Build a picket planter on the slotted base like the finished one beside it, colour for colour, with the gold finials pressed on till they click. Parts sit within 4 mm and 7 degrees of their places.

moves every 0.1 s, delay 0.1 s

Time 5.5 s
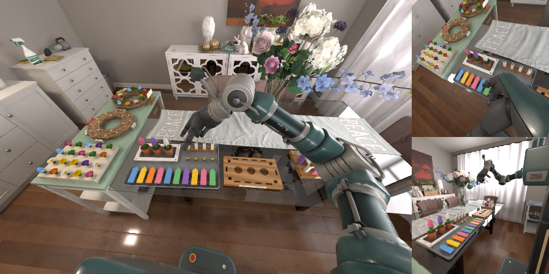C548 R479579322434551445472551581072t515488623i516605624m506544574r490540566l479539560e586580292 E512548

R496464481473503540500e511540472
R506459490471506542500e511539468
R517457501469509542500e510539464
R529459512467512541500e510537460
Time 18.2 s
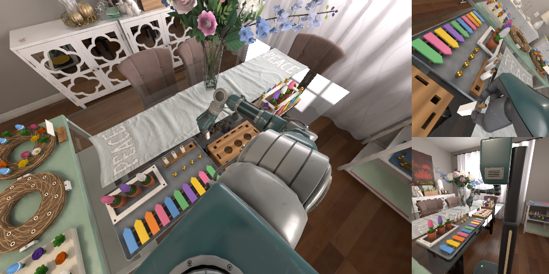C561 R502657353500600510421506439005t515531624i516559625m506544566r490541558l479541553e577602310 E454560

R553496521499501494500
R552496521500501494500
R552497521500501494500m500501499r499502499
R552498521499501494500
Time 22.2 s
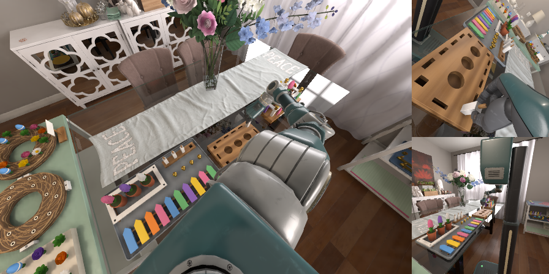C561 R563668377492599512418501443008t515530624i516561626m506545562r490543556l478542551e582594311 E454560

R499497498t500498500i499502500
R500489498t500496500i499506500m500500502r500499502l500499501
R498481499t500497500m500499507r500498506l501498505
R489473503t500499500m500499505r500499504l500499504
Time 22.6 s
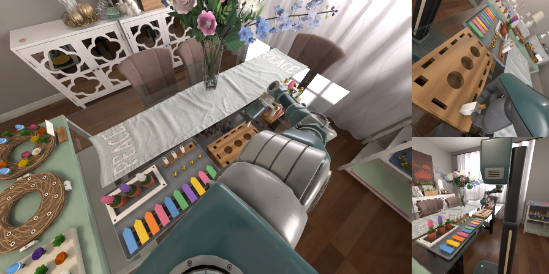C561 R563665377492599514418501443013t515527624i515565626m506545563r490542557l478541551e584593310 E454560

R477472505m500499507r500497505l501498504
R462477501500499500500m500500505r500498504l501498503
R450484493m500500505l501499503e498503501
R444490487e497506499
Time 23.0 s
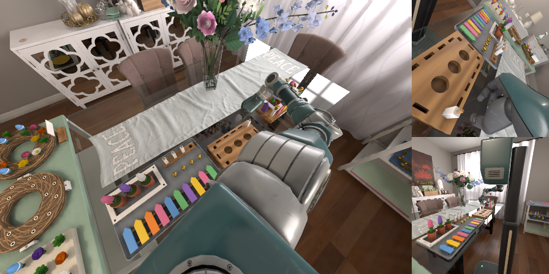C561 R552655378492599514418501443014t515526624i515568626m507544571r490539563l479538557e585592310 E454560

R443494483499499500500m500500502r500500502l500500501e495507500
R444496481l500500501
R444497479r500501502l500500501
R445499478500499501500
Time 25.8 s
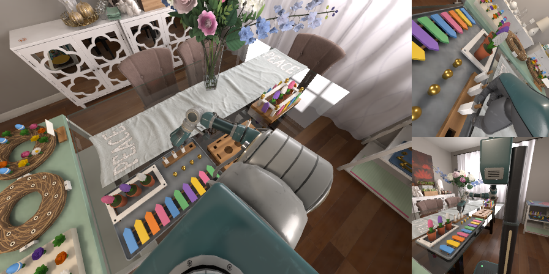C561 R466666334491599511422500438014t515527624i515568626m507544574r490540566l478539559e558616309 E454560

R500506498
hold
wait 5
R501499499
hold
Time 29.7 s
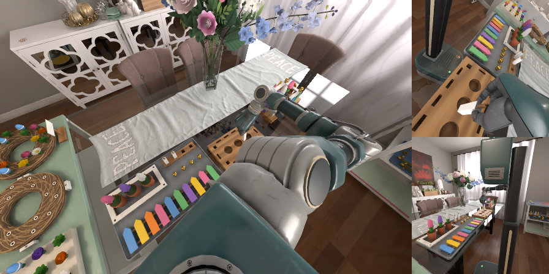C561 R555654350514599507421516440005t515532624i516560625m507545562r489542556l478542551e598586292 E454560

R542501507499501496500
R536502506499500496500
R529503505500500497500
R522504504500500497500
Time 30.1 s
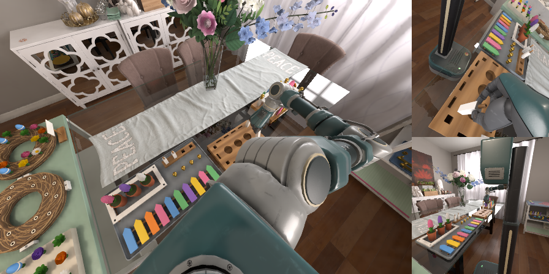C561 R572655353519598506422519441005t515532624i516560625m507545562r489542556l478542551e599584292 E454560

R514504502
R506502500
hold
hold
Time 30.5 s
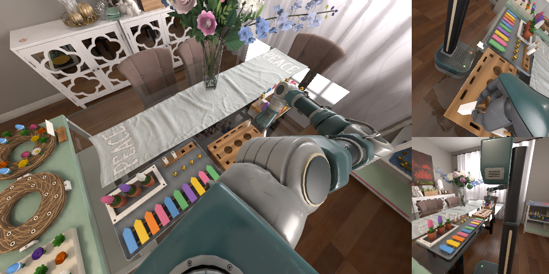C561 R577656354521598506422520441005t515532624i516560625m507545562r489542556l478542551e599583292 E454560

hold
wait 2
R498500500
hold
hold
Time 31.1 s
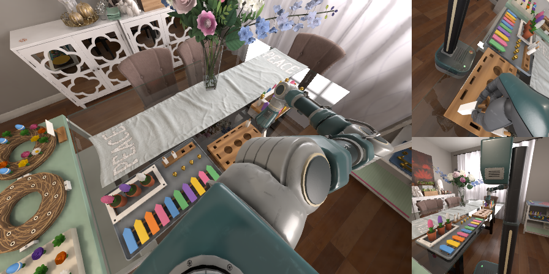C561 R577656354521598506422520441005t515532624i516560625m507545562r489542556l478542551e599583292 E454560

hold
R499507499501501499500
R499514499502502498500
R498515499
R497511499501500499500
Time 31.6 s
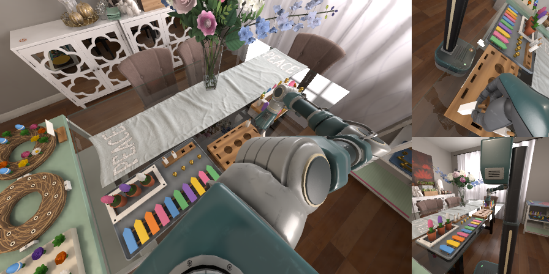C561 R577661354523597507421523443005t515532624i516560625m507545562r489542556l478542551e598585292 E454560

R495507500
R494503500
R495501500501500501500
R497500499501500504500
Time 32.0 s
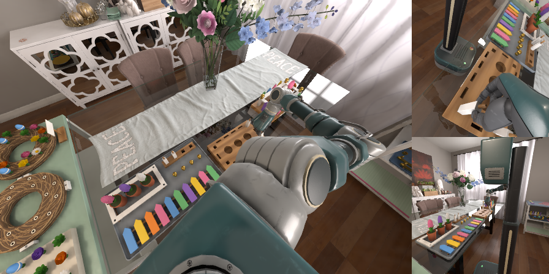C561 R575663354523597508421523443005t515532624i516560625m507545562r489542556l478542551e597586293 E454560

R503500498502500509500
R509501497502500514500e500505493
R513502497503501516500
R513504497503501516500
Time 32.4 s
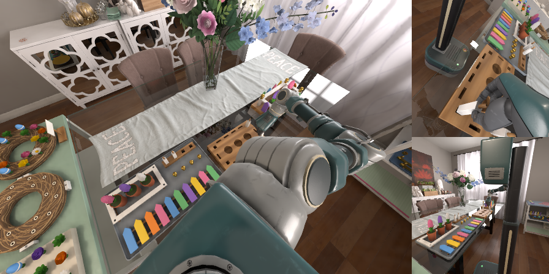C561 R578663354506599511418511443005t515532624i516560625m507545562r489542556l478542551e598588289 E454560

R510506498502500512500
R505507498501499506500
R502506499t502512497r500501500
R500505499500500500500
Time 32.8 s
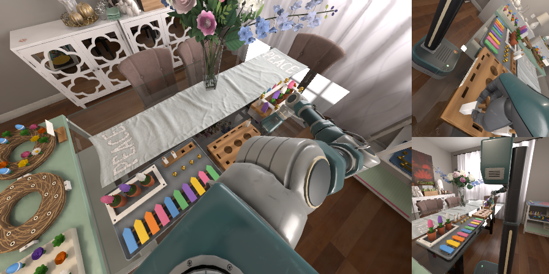C561 R580666353495599513418503443005t515532624i516560625m507545562r490542556l478542551e596591288 E454560

hold
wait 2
Rt501506498i501494498
R499500499501500501500t500499500i500499500
Ri500501500
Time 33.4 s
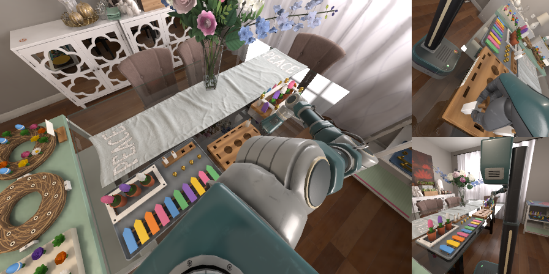C561 R580667353494599513418503443006t515532624i516561625m507545563r490543556l478542551e596591288 E454560

R499500499502500501500t500499500i500502500
Rt500498500i500502500
R500498499501500501500t500497500i500503500
R499490499t500497500i500503500
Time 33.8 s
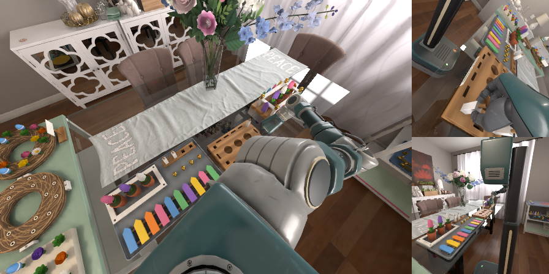C561 R580667354493599515418503443009t515530624i516563625m507545563r490543556l478542551e596592288 E454560

R497482500t500497500m500499505r500498503l500498504
R488478505i499502500m500499506r500499503l500499503
R478479509m499500506r500498507l501498506
R462485508i499501500m499500506r500500504l501500503
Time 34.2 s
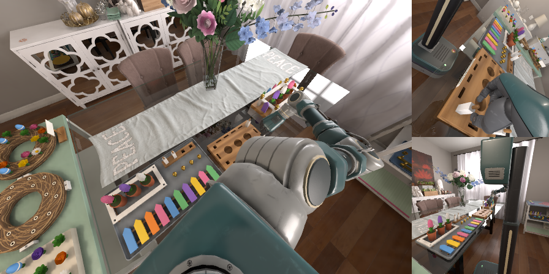C561 R578660355492599515418502443014t515527624i516566625m507544567r490542559l478541554e597590288 E454560

R449491503500499500500m500500502r500500504l500500503e496503507
R442495498m500500502r500500502l500500502e495504507
R442495495499499500500m500500502r500500502
R442497493r500500502
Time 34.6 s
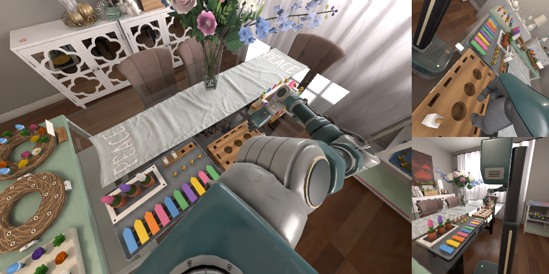C561 R560657356493599515418502443014t515526624i515567625m506544571r490541563l478540557e596591289 E454560

R443498492500499500500m500500502l501500501
R443498490m500500502r500499501
R443498489500499501500r500499501
R443498489499499501500l500499501
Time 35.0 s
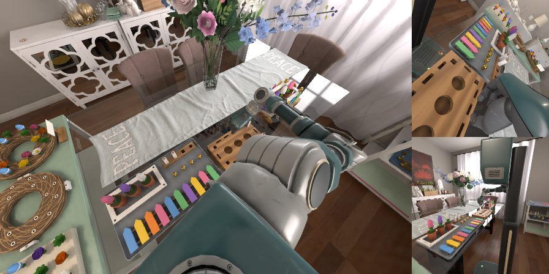C561 R534656352493599514419502442014t515526624i515567625m506543573r490541565l479540559e592595293 E454560

R444499488
R444499488
R444499487500499501500
R444499486
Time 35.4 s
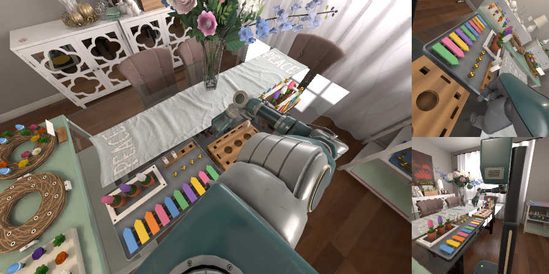C561 R513656348493599513419502441014t515526624i515567625m506543574r490540566l478539560e587598299 E454560

R445500485499499500500
R445500484
R445501483
R446501482500499501500
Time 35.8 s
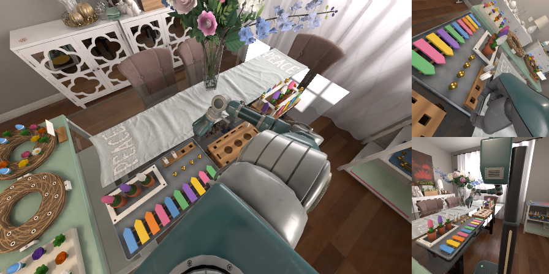C561 R488656342493599512420501440014t515526624i515567625m506543574r490540566l478539560e574606309 E454560

R447501482
R452502481500499501500
R457502481
R464503481
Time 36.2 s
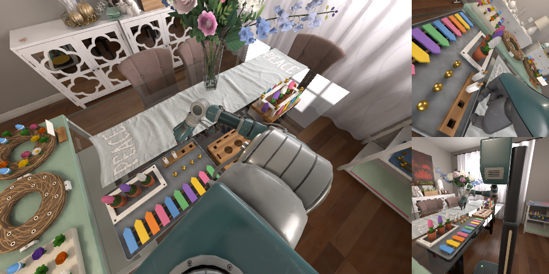C561 R467657335492599512421501439014t515526624i515567625m506543574r490540566l478539560e559614312 E454560

R471503482
R480504482499499500500
R488504484
R494503489
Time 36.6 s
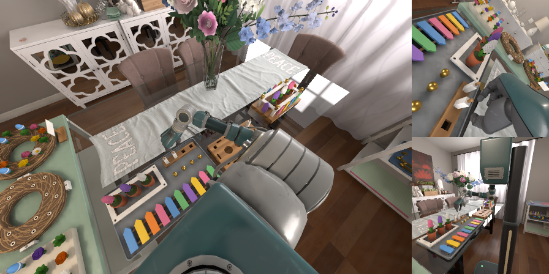C561 R456658328492599510422500438014t515526624i515567625m506543574r490540566l478539560e552618311 E454560

hold
hold
hold
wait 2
R501500498
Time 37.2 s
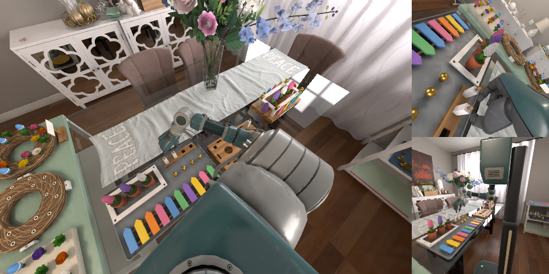C561 R455659326492599510422500438014t515526624i515567625m506543574r490540566l478539560e551619311 E454560

hold
hold
R501499499
hold
R500501499
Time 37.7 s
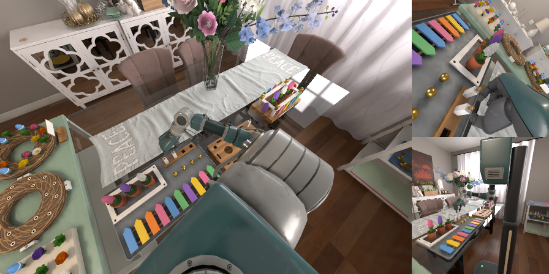C561 R455659326492599510422500438014t515526624i515567625m506543574r490540566l478539560e552618311 E454560

R500507498
R500514498
R500517498501500501500
R500516498
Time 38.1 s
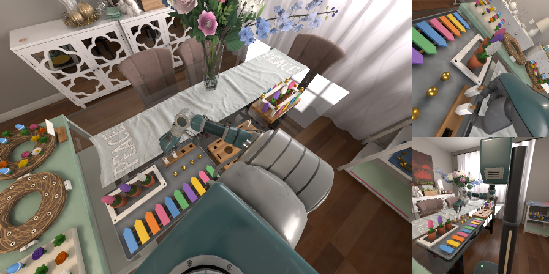C561 R455663326492599510422500438014t515526624i515567625m506543574r490540566l478539560e552619309 E454560

R500514498
R500511499
R500506499
hold
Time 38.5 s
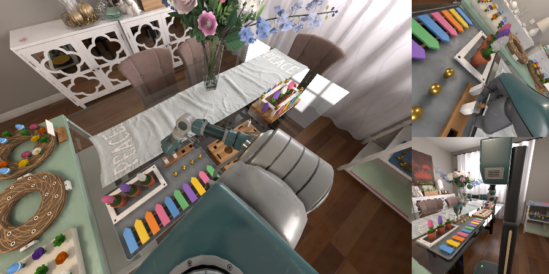C561 R455668326491599511422500438014t515526624i515567625m506543574r490540566l478539560e552620308 E454560

hold
Rt500503500i500498500
Rt500505500i500496500
Rt500505500
Rt500504500i500496500
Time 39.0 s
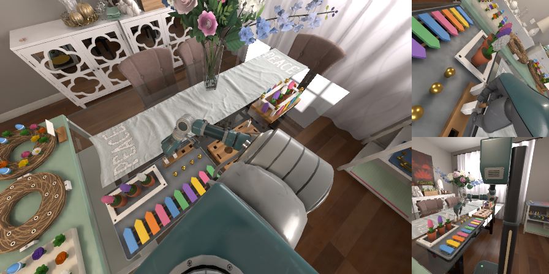C561 R455668326491599511422500438009t515530624i515564625m506543574r490540566l478539560e552620308 E454560

Rt500504500i500496500
Rt500504500i500496500
Rt500502499i500498499
Rt501506498i501494498m500500499r500500499l501501499
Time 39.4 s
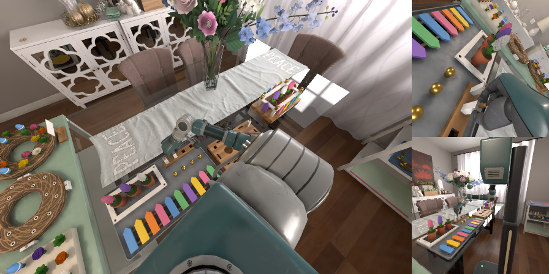C561 R455668326491599511422500438006t515532625i515562626m506544574r490540566l478539560e552620308 E454560

Rt501511496i502489496m500500497r500500497l501500497
Rt501512496i502488496
R500498499t501512496m500500497r500500497l501500497
R500486499m500500497r500500497l501501497e500500502
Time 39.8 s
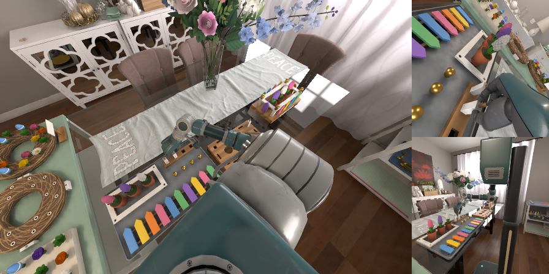C561 R455668326491599511422500438004t515533624i516561625m506544571r490540563l479539557e552620308 E454560

R503474500500500499500m500500497
R519473505499500496500t501511497m500500497r500500497l500500498
R538479510499501494500m500500497r500501497l500500498
R551485513499502492500
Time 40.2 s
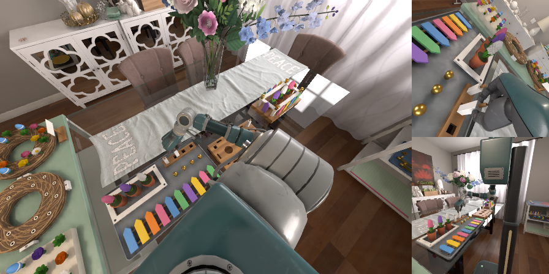C561 R463658328495599510421503438004t515533624i516561625m507544567r490540560l479540554e558616311 E454560

R554489514499502491500m500500497r500501497l500501498
R554492514498502491500e534474503
R553494514498501491500m500500497r500501498e532474501
R551496513499501491500
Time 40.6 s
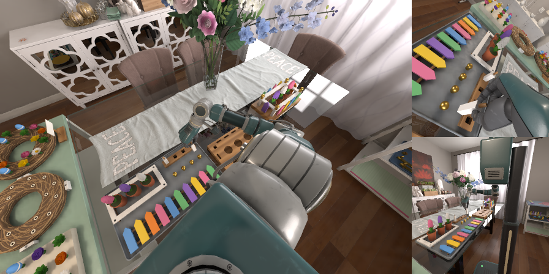C561 R486655334508599508421511440004t515533624i516561625m507544564r490541557l479541552e572605312 E454560

R546498513499501492500m500501498r500501499l500501499
R540500511499501493500
R534501509499501494500
R527504506500501495500
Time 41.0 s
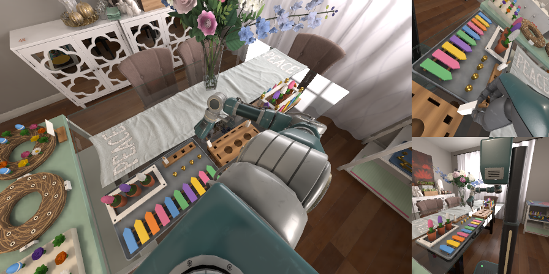C561 R503655339517598506421518441005t515533624i516561625m507545563r490542556l478542551e581595312 E454560

R520506505500501496500
R510504502
R503501500
hold
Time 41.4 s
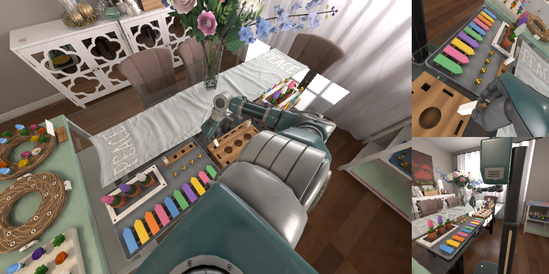C561 R509657341521598506421520442005t515533624i516561625m507545563r490542556l478542551e583593312 E454560

hold
R499507498
R499514497501501500500
R499516497
R498512498
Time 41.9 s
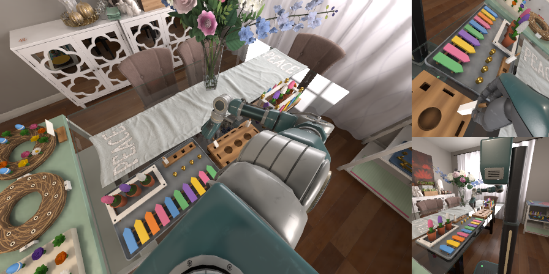C561 R509661340521598507421521443005t515533624i516561625m507545563r490542556l478542551e582595311 E454560

R495506499
R494503500500500501500
R495501500500500502500
R498500499501500504500
